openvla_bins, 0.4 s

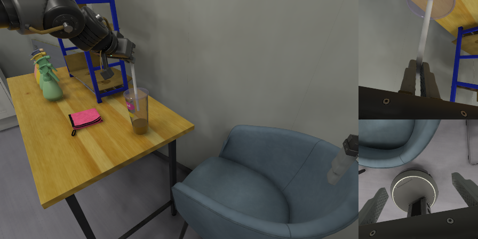R 316 109 310, 4 78 63, 92 22 -32, 110. L -166 -201 653, 24 3 97, -96 -16 24, 9. Head 5 34. Camera 1258, 0 -83 -56

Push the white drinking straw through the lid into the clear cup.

128 128 128 128 128 128 255 128 173 158 128 128 128 0 128 128
